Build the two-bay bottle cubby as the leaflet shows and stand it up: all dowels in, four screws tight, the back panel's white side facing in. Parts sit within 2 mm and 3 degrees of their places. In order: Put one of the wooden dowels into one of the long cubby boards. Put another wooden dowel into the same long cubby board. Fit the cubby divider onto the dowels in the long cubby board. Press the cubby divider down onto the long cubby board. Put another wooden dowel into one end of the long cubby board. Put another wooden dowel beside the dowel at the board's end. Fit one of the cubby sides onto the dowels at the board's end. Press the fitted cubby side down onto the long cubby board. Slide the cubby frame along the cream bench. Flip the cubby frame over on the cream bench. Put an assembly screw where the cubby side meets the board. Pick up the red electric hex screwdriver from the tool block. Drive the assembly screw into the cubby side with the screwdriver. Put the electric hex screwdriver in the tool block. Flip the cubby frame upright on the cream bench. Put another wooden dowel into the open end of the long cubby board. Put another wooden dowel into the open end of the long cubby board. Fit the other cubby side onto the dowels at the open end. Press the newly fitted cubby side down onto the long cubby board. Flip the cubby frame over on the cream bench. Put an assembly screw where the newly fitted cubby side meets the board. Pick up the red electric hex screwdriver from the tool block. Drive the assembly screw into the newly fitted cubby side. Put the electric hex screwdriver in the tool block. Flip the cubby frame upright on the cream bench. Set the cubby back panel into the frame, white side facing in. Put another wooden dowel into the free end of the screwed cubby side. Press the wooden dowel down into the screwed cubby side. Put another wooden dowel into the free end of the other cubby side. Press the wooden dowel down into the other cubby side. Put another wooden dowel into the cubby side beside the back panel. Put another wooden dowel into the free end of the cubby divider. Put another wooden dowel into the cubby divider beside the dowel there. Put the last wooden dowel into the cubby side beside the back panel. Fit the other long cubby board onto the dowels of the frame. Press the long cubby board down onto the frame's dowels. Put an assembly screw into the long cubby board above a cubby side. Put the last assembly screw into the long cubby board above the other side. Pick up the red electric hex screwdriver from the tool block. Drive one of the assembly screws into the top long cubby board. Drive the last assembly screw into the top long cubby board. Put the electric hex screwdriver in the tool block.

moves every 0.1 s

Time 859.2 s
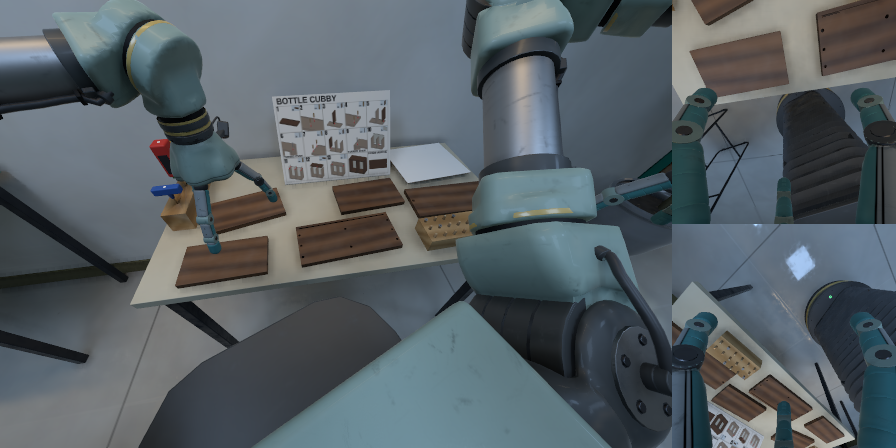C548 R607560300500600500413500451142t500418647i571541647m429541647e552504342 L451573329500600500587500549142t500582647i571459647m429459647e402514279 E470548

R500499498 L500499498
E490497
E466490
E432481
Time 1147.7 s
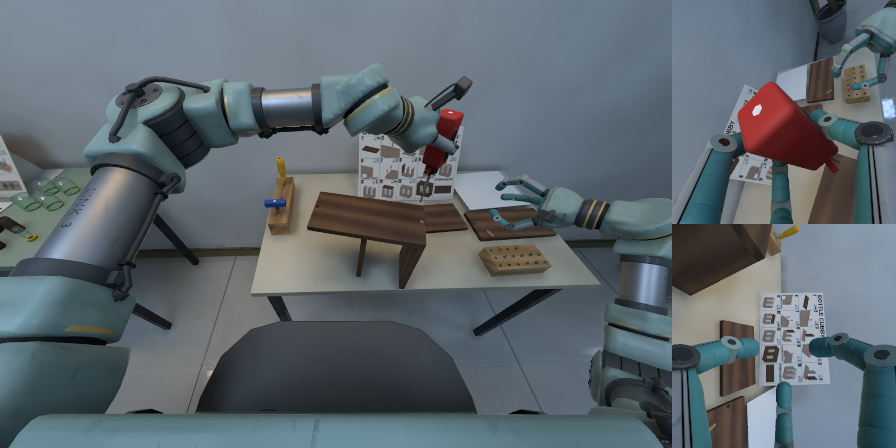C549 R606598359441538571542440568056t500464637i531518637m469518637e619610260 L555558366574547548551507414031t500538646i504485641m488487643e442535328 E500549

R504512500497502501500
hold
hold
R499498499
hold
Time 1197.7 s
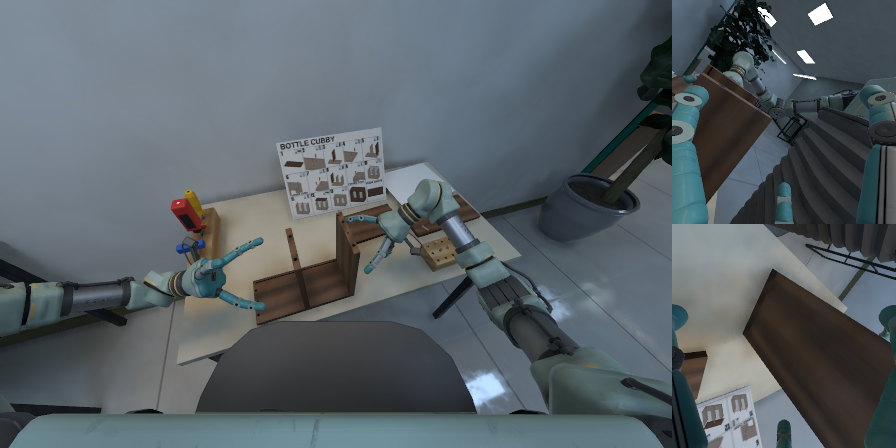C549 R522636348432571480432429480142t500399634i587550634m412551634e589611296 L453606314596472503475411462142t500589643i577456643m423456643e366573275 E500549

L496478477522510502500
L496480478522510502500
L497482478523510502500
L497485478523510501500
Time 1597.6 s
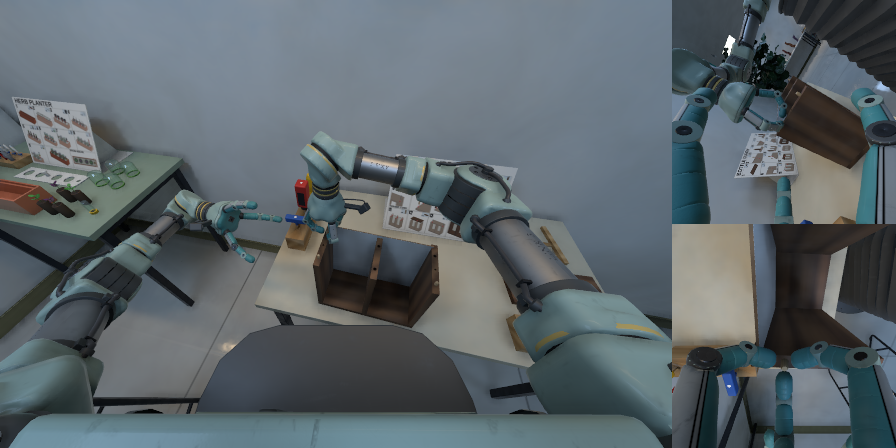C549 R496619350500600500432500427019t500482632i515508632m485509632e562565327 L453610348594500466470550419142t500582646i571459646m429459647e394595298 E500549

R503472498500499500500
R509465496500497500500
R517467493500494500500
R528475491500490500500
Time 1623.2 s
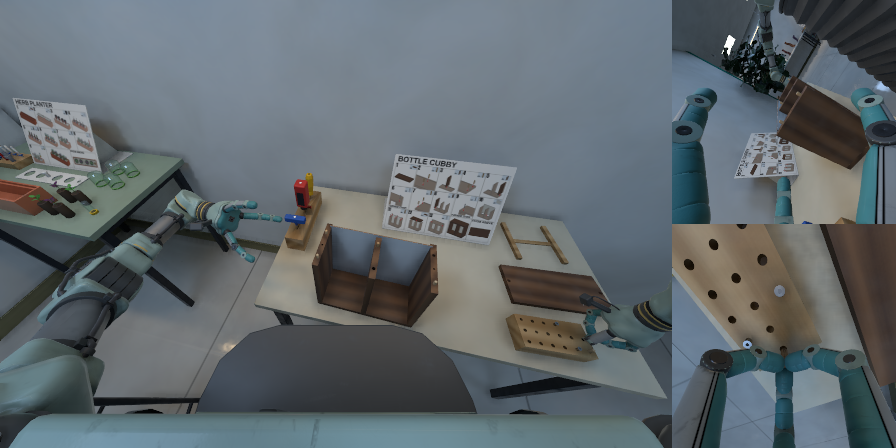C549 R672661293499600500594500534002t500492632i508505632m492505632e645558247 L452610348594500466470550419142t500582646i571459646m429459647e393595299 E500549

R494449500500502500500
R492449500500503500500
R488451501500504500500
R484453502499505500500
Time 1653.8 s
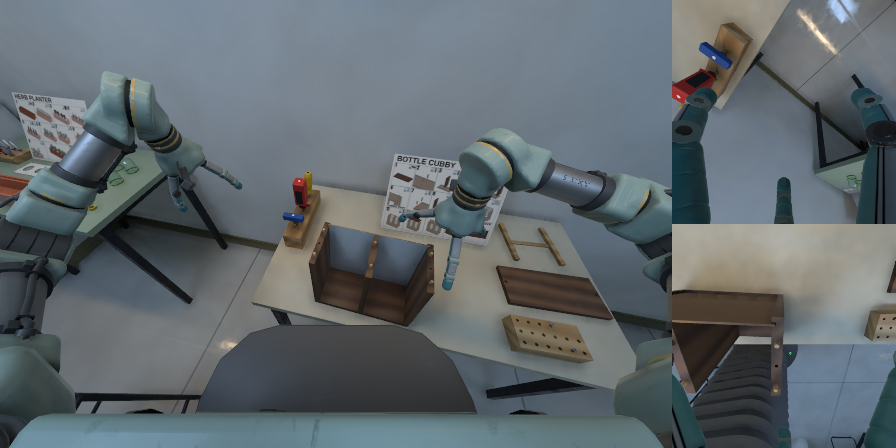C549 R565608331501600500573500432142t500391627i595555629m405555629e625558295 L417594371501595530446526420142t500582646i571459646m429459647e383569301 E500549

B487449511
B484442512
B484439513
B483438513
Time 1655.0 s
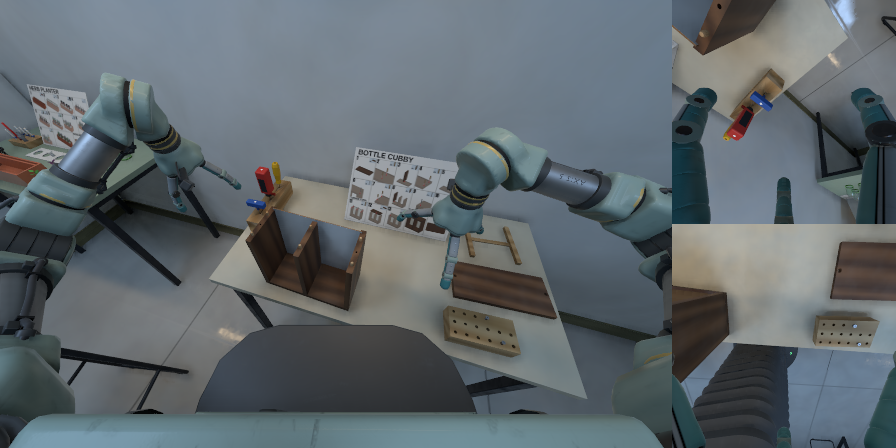C549 R563608331500600501573500432142t500391627i595555629m405555629e623558297 L415593372500595530446525420142t500582646i571459646m429459647e382569301 E500549

hold
hold
hold
hold
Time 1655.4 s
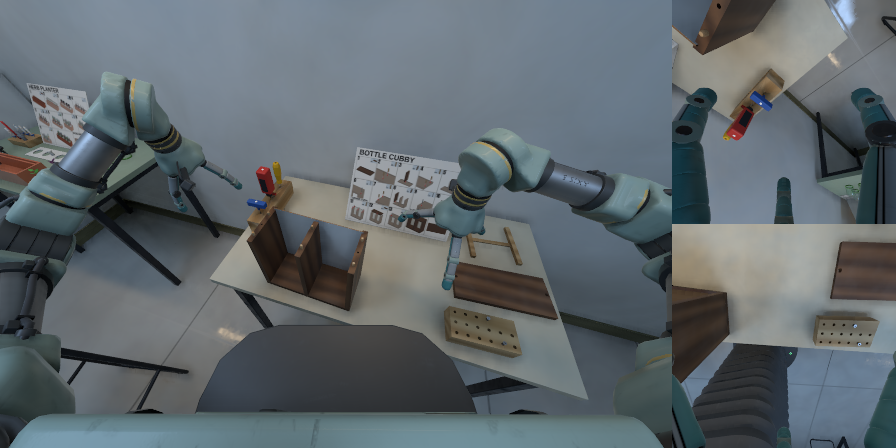C549 R563608331500600501573500432142t500391627i595555629m405555629e624558296 L416593371500595530446525420142t500582646i571459646m429459647e382569301 E500549

hold
hold
hold
hold
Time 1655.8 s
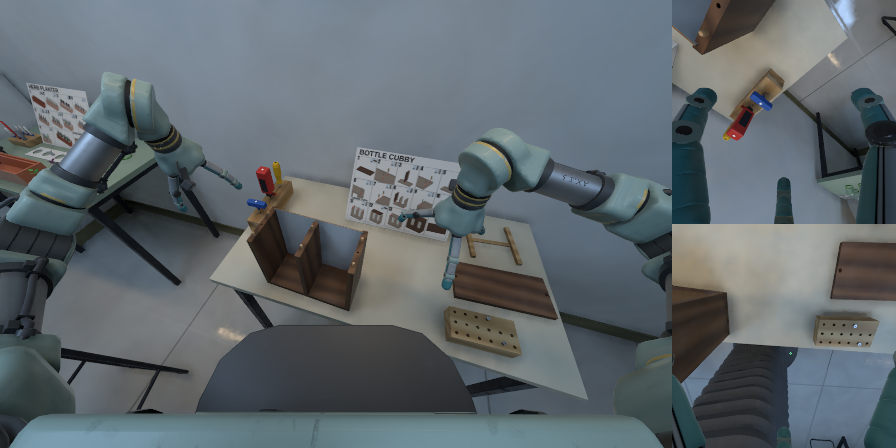C549 R564608331500600501573500432142t500391627i595555629m405555629e624558296 L416593371500595530446525420142t500582646i571459646m429459647e382569301 E500549

hold
hold
R510499500500497501500t500508507i493496505m507496505
R519501501501493503500t500512510i489493508m511493508
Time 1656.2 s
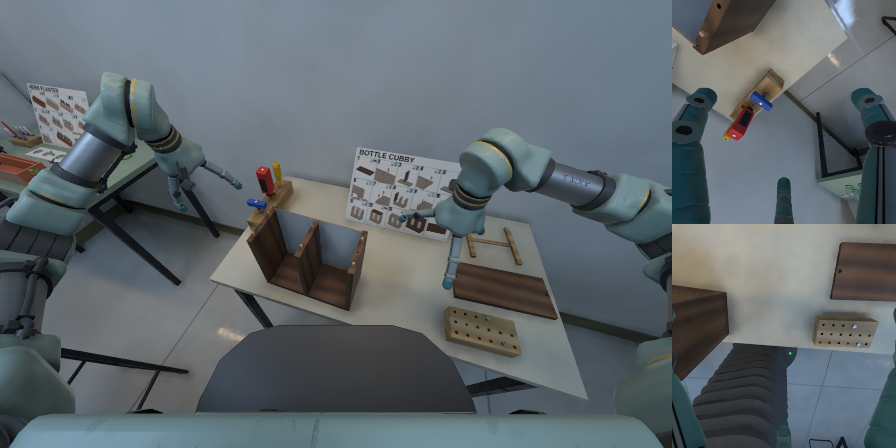C549 R565608331500600501574500433142t500395631i592553631m408553631e624558296 L416593371500595530446525420142t500582646i571459646m429459647e382569301 E500549

R528505503501491503500t500512510i489494508m511494508
R533510503501491504500t500504503i496498503m504498503
R536514503501492503500t500517508i479488510m521488510
R537517503501492503500t500504502i493496504m507496504
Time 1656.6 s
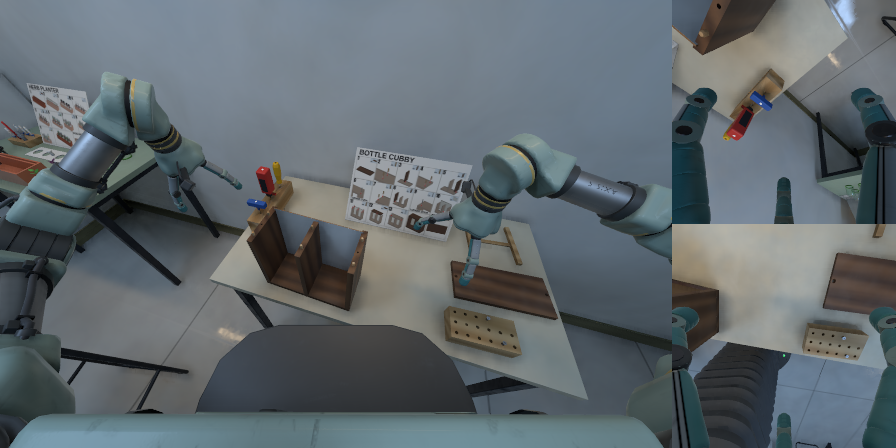C549 R574612333496600501580504440142t500410640i577544641m423544641e630559288 L416593371500595530446525420142t500582646i571459646m429459647e382569301 E500549

R537519504501492503500t500514506i480488509m520488509
R536520504501493503500t500494498i508504497m492504497
R536521504501493502500t500493497i509505495m491505495
R536521504502494502500i512507494m488507494
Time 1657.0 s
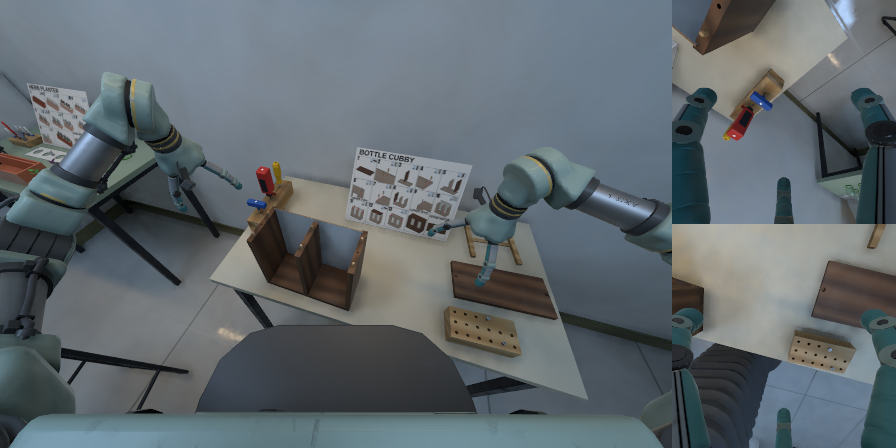C549 R586618334493600502584507447142t500407640i579545640m421545640e635560280 L416593371500595530446525420142t500582646i571459646m429459647e382569301 E500549

R535522504502494502500
R535523503502494502500
R535524503502494502500
R534525503501494502500
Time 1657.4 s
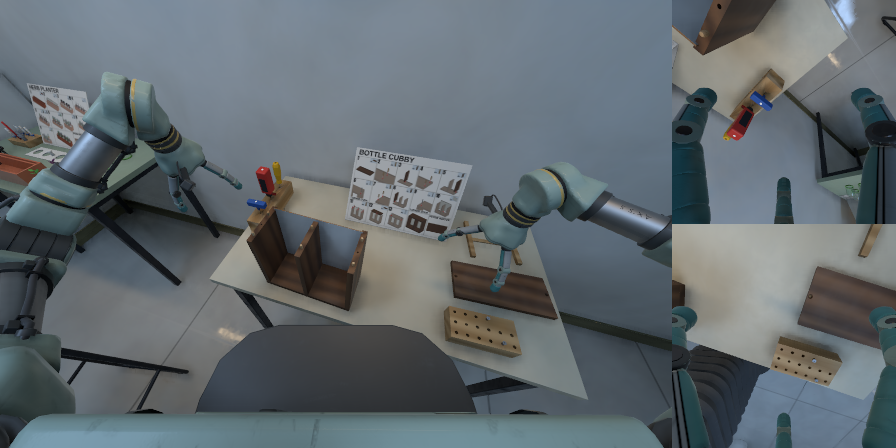C549 R597626336490599503588510453142t500404638i582547639m418547639e637562273 L416593371500595530446525420142t500582646i571459646m429459647e382569301 E500549

R533526504501494502500
R532526504501494502500
R532527503502494502500
R531527503502494502500
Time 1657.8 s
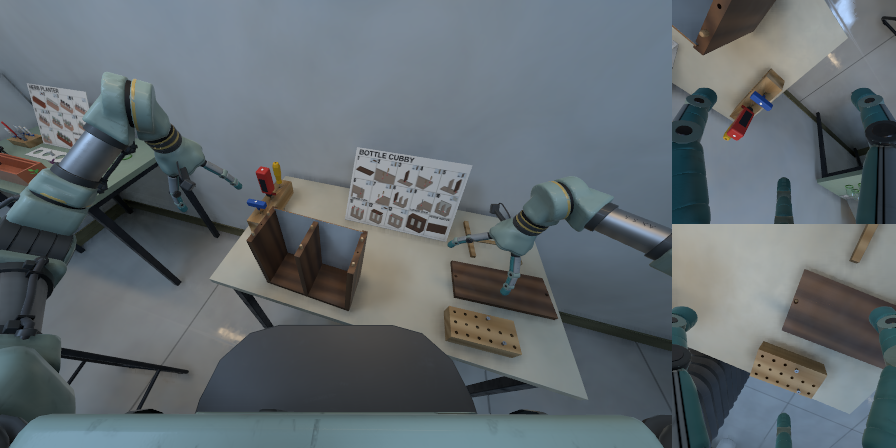C549 R607635337487599503590513459142t500404638i582547639m418547639e638563270 L416593371500595530446525420142t500582646i571459646m429459647e382569301 E500549

R531529502502494502500
R530529503502494502500
R528531503502494502500
R527531503502494501500
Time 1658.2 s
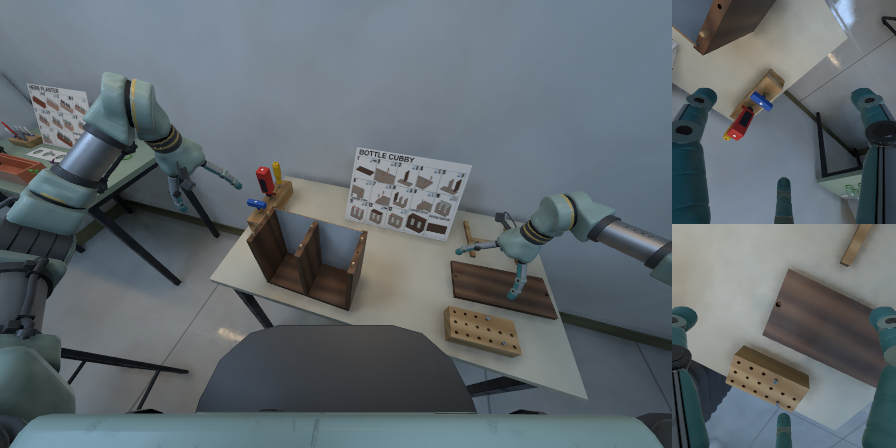C549 R616645338485599504592516465142t500404638i582547639m418547639e638566269 L416593371500595530446525420142t500582646i571459646m429459647e382569301 E500549

R525533502502495501500
R523533502502495501500
R520535501501495502500
R517536501502495502500
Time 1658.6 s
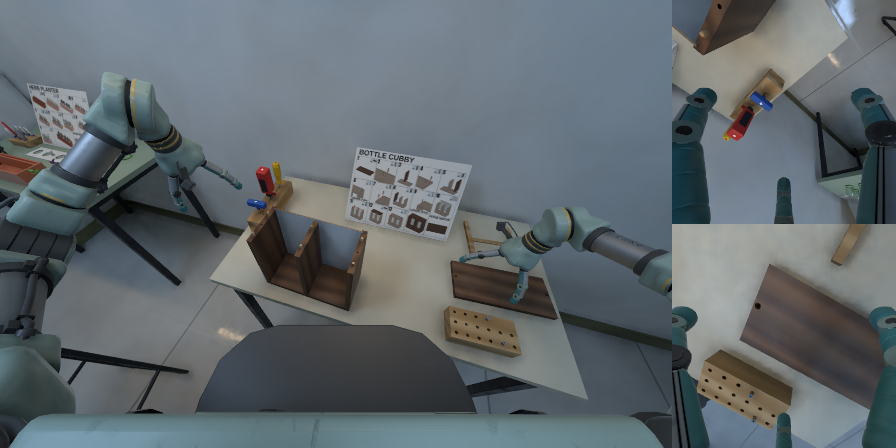C549 R623656339483598504594518471142t500404638i582547639m418547639e637571270 L416593371500595530446525420142t500582646i571459646m429459647e382569301 E500549

R513536501501495501500
R509534500502496501500
R505523500501497500500
hold
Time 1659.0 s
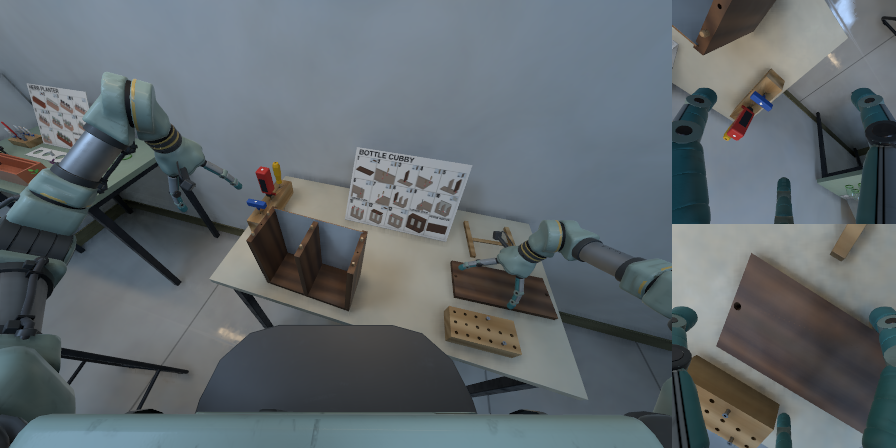C549 R626666339481598505595520475142t500404638i582547639m418547639e634576273 L416593371500595530446525420142t500582646i571459646m429459647e382569301 E500549

R500503499
hold
hold
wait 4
R498498499
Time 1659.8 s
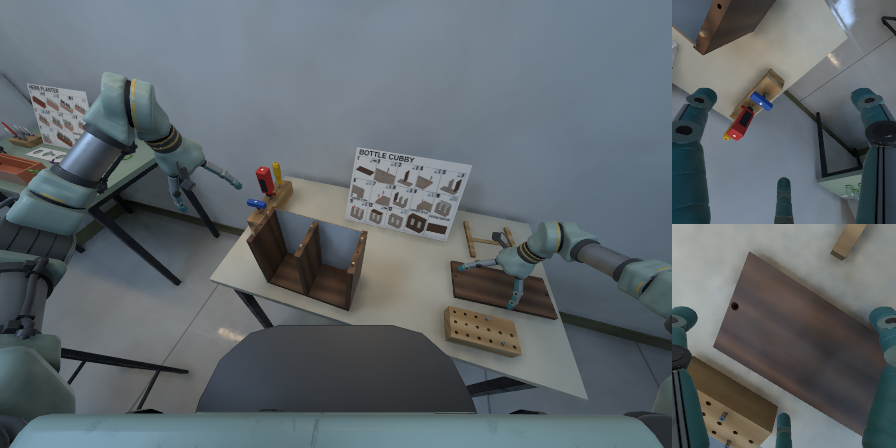C549 R626667339481598505595519475142t500404638i582547639m418547639e634577273 L416593371500595530446525420142t500582646i571459646m429459647e382569301 E500549

hold
hold
hold
R499506500
R499513501501500501500
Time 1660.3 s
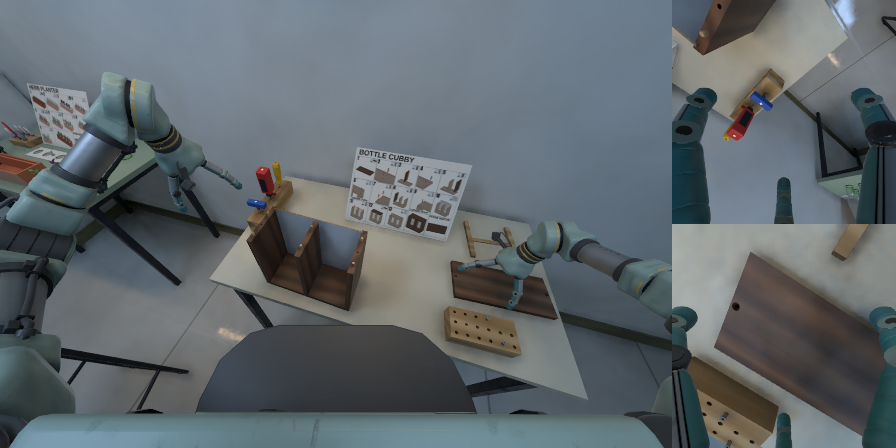C549 R626667340481598505595519475142t500404638i582547639m418547639e634577273 L416593371500595530446525420142t500582646i571459646m429459647e382569301 E500549

R499519501
R500520500
R500520500
R499518499
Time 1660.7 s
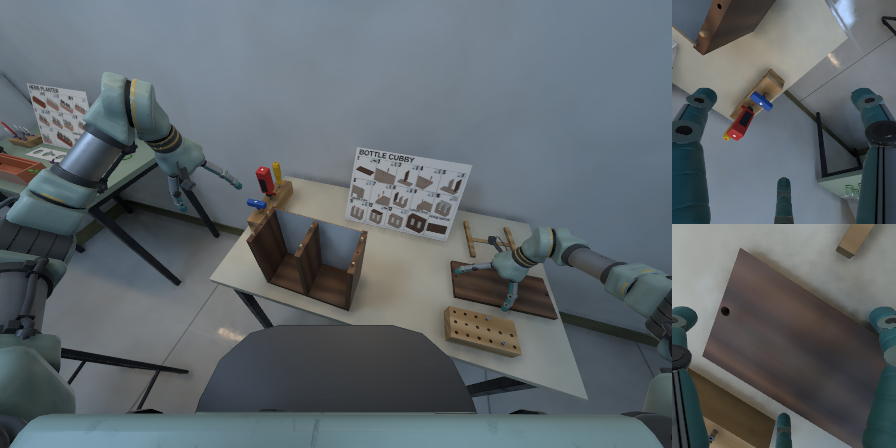C549 R626673340480598505595520476142t500404638i582547639m418547639e631581275 L416593371500595530446525420142t500582646i571459646m429459647e382569301 E500549

R500512499
Rt500504503i497499502m503498502
R501501498t500508504i491495505m509495505
R501498498t500504502i497498502m503499502
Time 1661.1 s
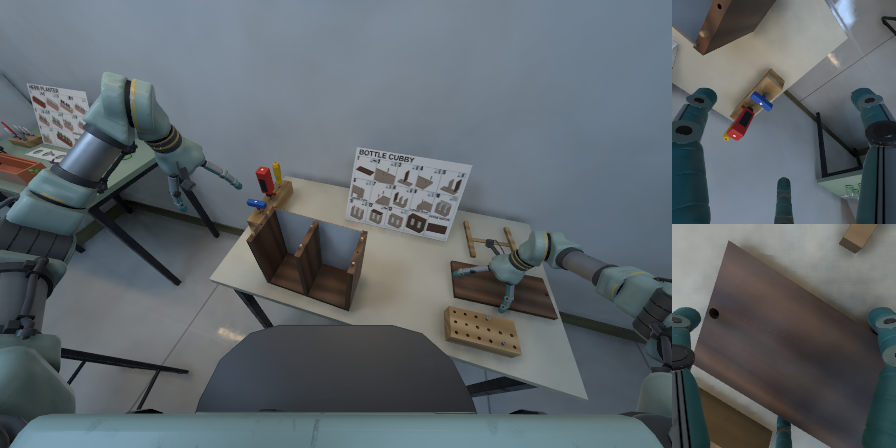C549 R626677340480598505595520476142t500408641i580546640m419546639e630583276 L416593371500595530446525420142t500582646i571459646m429459647e382569301 E500549

R502497498t500504503i496498503m504498503
R503497498t500506504i494497505m498501499
Rt500501500i496498502m504498502
R503498498t500507502i486493505m514493506
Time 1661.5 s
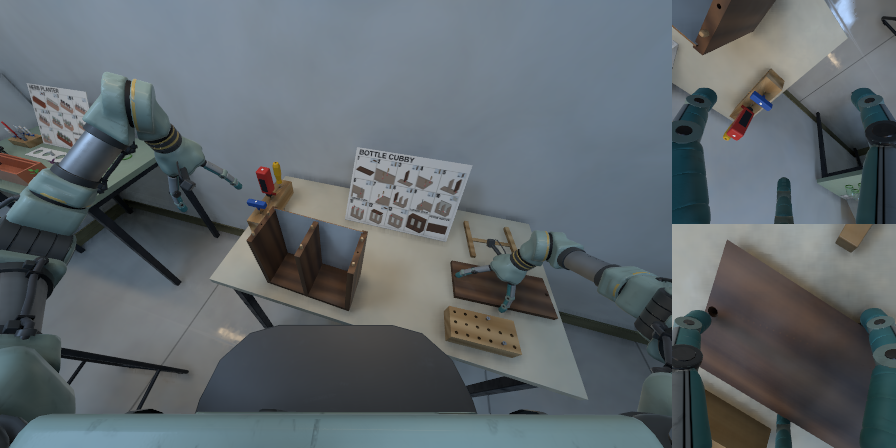C549 R627676340481598506595520476142t500414644i577543643m420545641e630583276 L416593371500595530446525420142t500582646i571459646m429459647e382569301 E500549

R503499497t500514504i475487507m527485509
Rt500518505i471485507m531484509
R502500498t500518504i466484507m535483508
R501500499t500510502i468488507m533486508
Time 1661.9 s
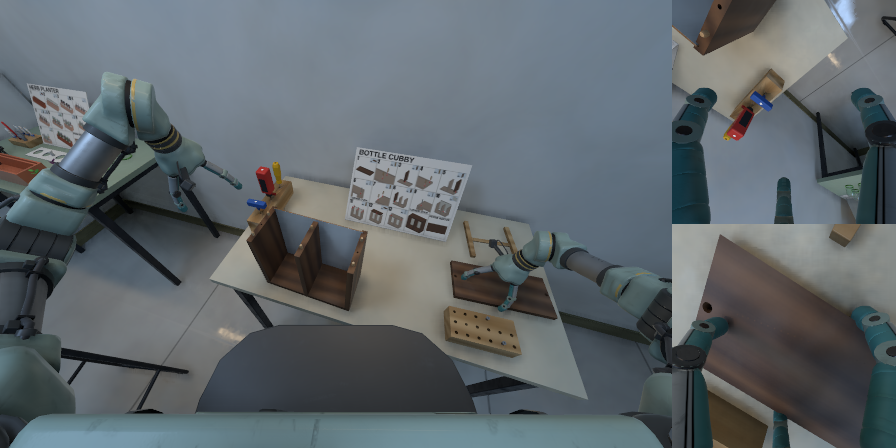C549 R629676340481598505595520476142t500431648i575535644m424537643e631583276 L416593371500595530446525420142t500582646i571459646m429459647e382569301 E500549

R501500499500500500500t500506501i466489507m534487507
R501501499t500508501i461487506m539486507
hold
hold
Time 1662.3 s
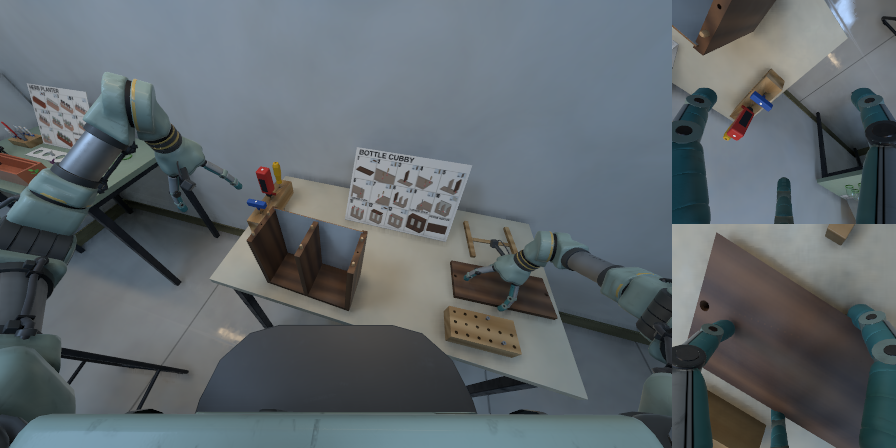C549 R630676340481598505595520475137t500435649i575532645m424534644e631583276 L416593372500595530446525420142t500582646i571459646m429459647e382569301 E500549

hold
hold
R498493499
R498484499
R497474499500501499500m539488506
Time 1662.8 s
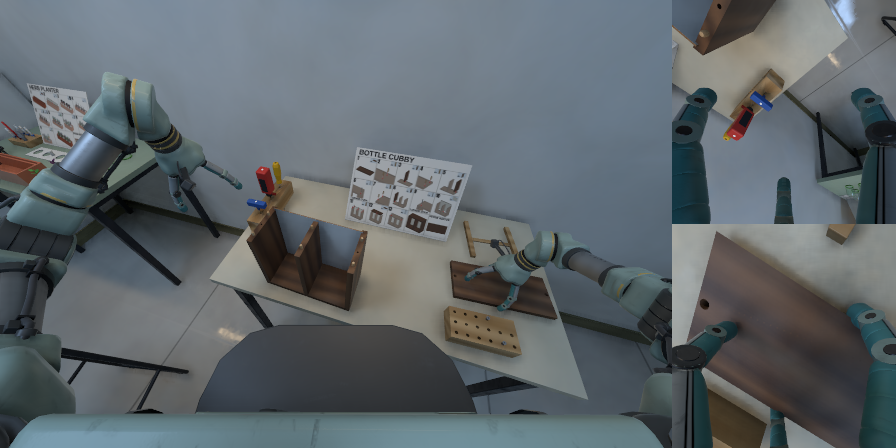C549 R629675339480598505595521476133t500439649i575530645m425532644e631582275 L416593371500595530446525420142t500582646i571459646m429459647e382569301 E500549

R497466500500503499500
R492460499499506499500
R487457499498509499500
R482457499497512499500
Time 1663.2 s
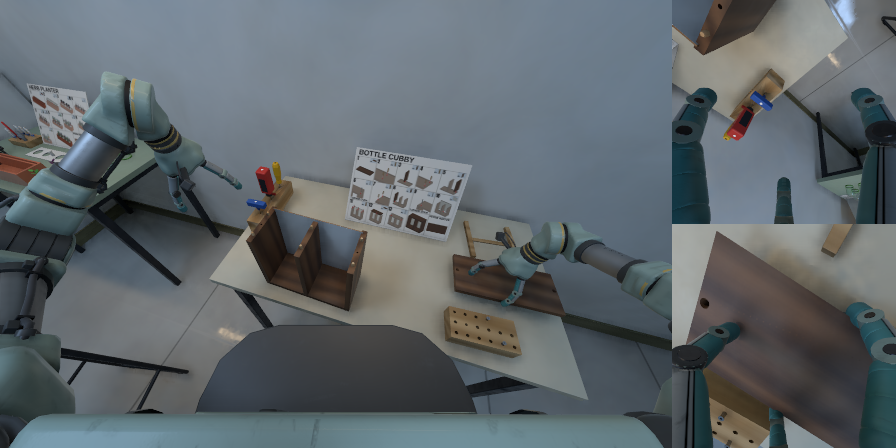C549 R627665339481598506594520471132t500440650i575530645m425531644e635576272 L416593371500595530446525420142t500582646i571459646m429459647e382569301 E500549

R477459500496515498500
R474460500496517498500
R472461500496518498500
R470462500496519498500
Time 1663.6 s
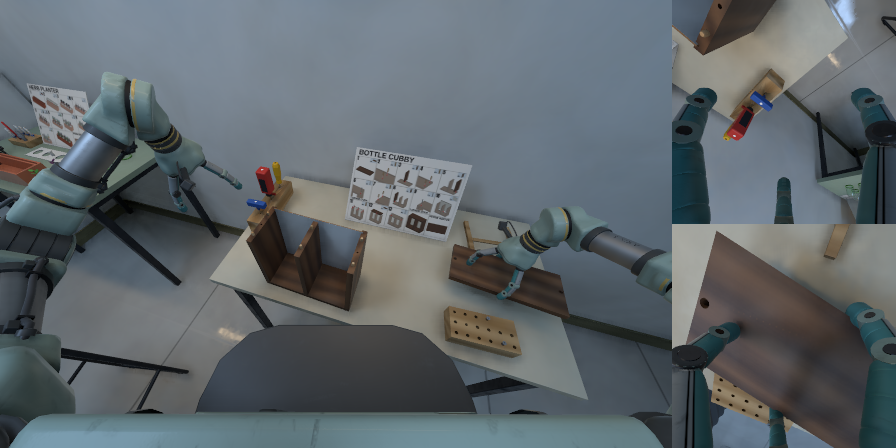C549 R620653339483599505587517454132t500440650i575530645m425531644e637570270 L416593371500595530446525420142t500582646i571459646m429459647e382569301 E500549

R469463499496520498500
R468464499496521498500
R467464499496522498500
R465465500496523498500
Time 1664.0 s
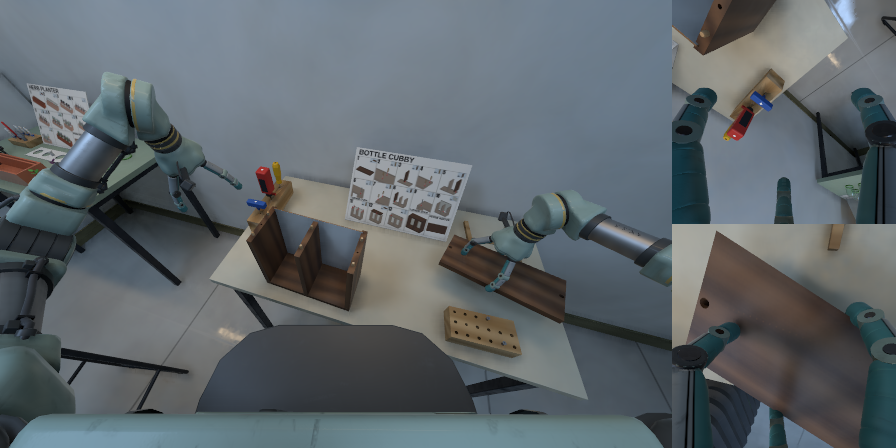C549 R611642340486599504575513435132t500440650i575530645m425531644e637567271 L416593371500595530446525420142t500582646i571459646m429459647e382569301 E500549

R463465500496524498500
R463466500496524498500
R464467500496523498500
R465468500496523498500
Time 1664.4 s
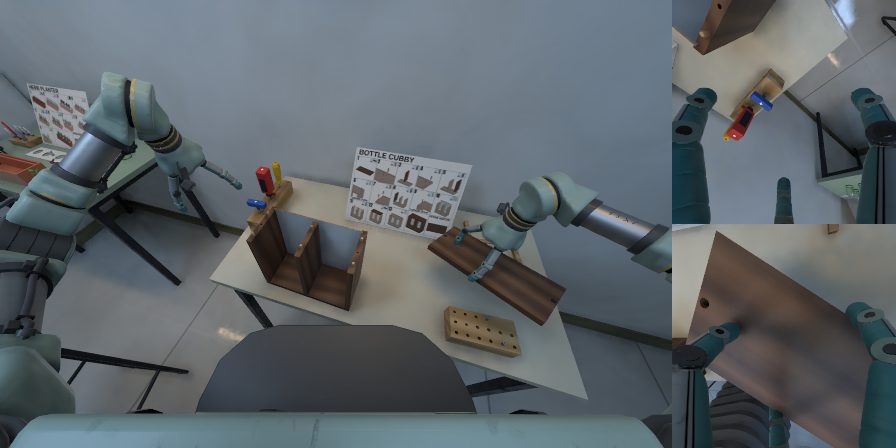C549 R600632340489599504556509418132t500440650i575530645m425531644e636565274 L416593371500595530446525420142t500582646i571459646m429459647e382569301 E500549

R465469499496523498500
R464469499496523497500
R463469499497524497500
R463470499497524497500
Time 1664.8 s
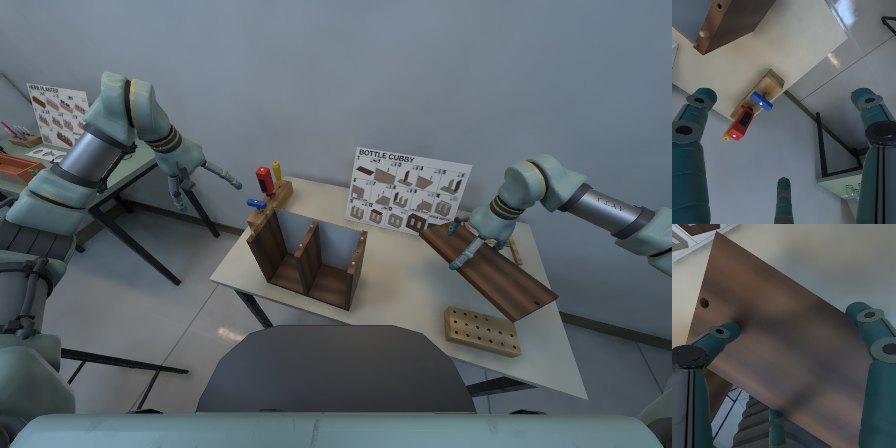C549 R589623340492600502534505406132t500440650i575529645m425531644e633564280 L416593371500595530446525420142t500582646i571459646m429459647e382569301 E500549

R463471500497524498500
R463472500497524498500
R464472500497524498500
R463473499497524497500
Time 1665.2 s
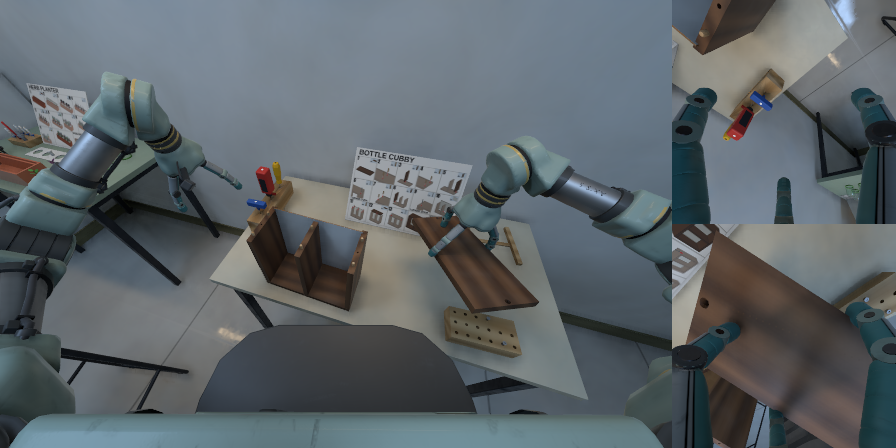C549 R578615341495600502508502400132t500440650i575529645m425531644e629563288 L416593371500595530446525420142t500582646i571459646m429459647e382569301 E500549

R463473499497524497500
R462474499498524497500
R463475499498524497500
R463475500499524497500
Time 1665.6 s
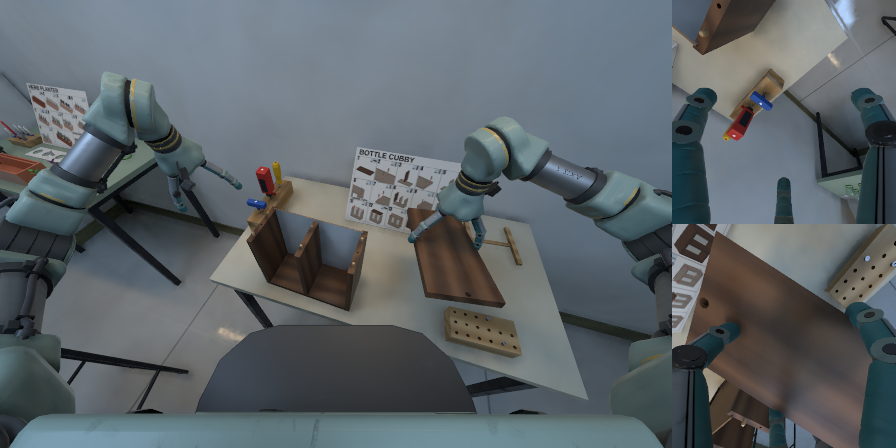C549 R566608341498600501482500402132t500440650i575529645m425530644e622561297 L416593371500595530446525420142t500582646i571459646m429459647e382569301 E500549

R463475499498525497500
R462476500498525497500
R462477499498524498500e467488529
R463478499499524498500e469484526
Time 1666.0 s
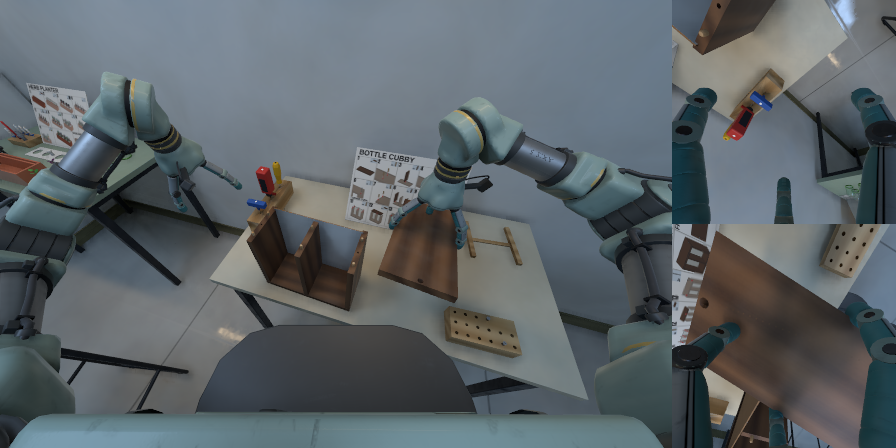C549 R555601341502600499456500410132t500440650i575529645m425530644e613558307 L416593371500595530446525420142t500582646i571459646m429459647e382569301 E500549

R464479499499523498500e469483524
R464480499499524497500e468481523
R463480499500525497500e464483523
R463481499500525497500e464482521 Le502500501
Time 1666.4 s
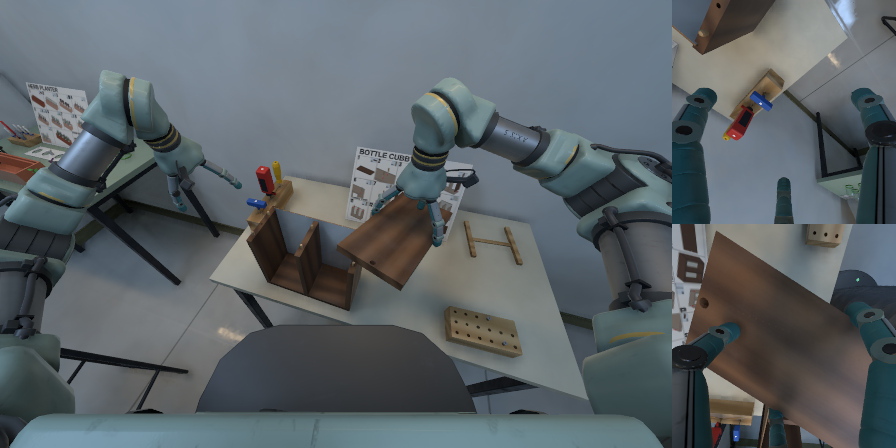C549 R543595342504600498434501425132t500440650i575529645m425530644e603552314 L416592371500595530446525420142t500582646i571459646m429459647e382569301 E500549

R464482499500524497500e464481519
R465483500500524497500e465481517
R465485499501524497500e463482516
R464485499501524497500e462485515
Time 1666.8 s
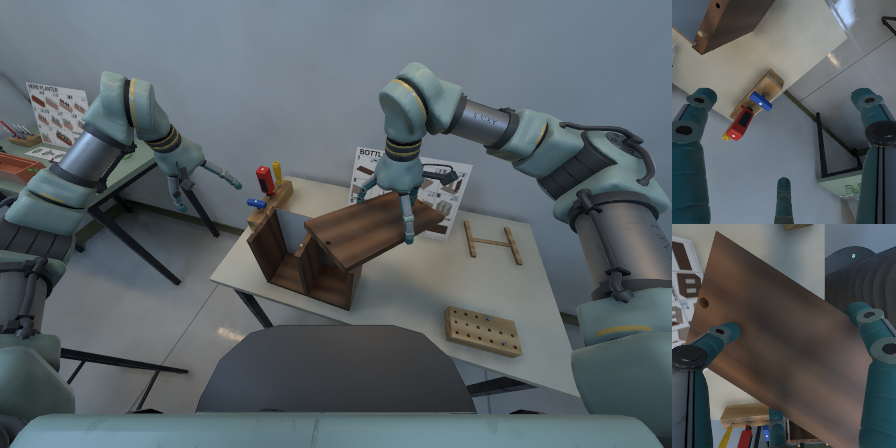C549 R532590342508600497417505445132t500440650i575529645m425530644e592546320 L416593371500595530446525420142t500582646i571459646m429459647e382569301 E500549

R463486499501524498500e460486514
R464488499501524498500e461486512
R464490500502524498500e460488511
R465492499502524497500e462490509
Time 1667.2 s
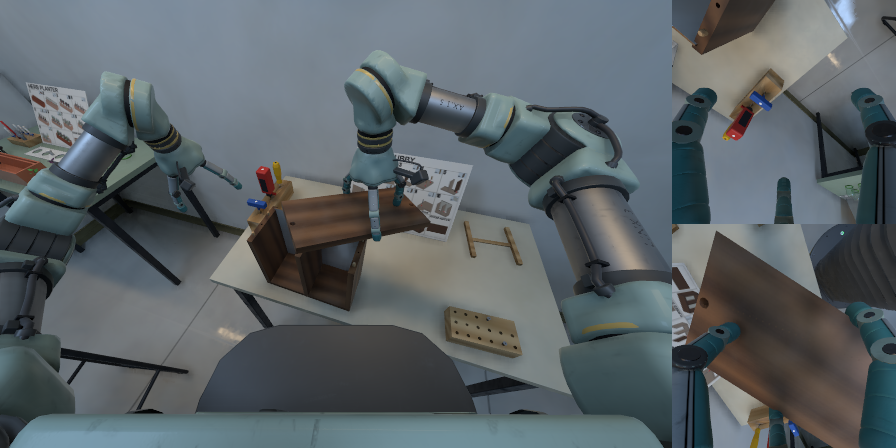C549 R521587342510599496406508468132t500440650i575529645m425530644e581542324 L416593371500595530446525420142t500582646i571459646m429459647e382569301 E500549

R466494499502524497500e461491508
R466496499502523497500e460494507
R466499499503523497500e460497506
R466503499503523497500e460499505
